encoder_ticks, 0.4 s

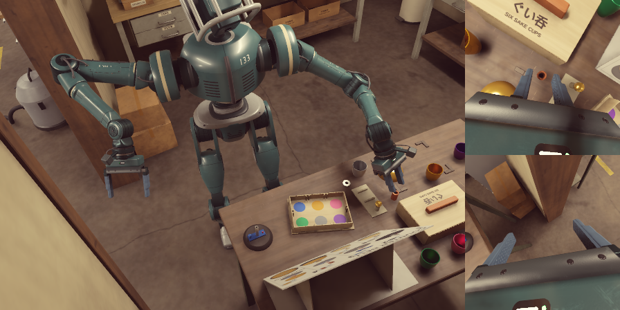R joints 24 110 -35 137 -119 52 68, 381 -406 206, 56 -15 -82, -26 -97 1, 110. L joints 18 54 -14 98 -143 79 42, 506 467 71, 43 24 -87, 46 -89 -1, 37. Torso joints 424. Base. Camera 1180 -122 1145, -67 6 -74, 21 97 -11
2324,3305,1649,3610,697,2640,2823,110,2248,2664,1889,3161,417,2944,2525,37,424,0,0,2048

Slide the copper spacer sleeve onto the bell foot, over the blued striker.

2324,3305,1648,3609,698,2639,2823,110,2243,2640,1870,3118,392,2898,2518,34,424,0,0,2048
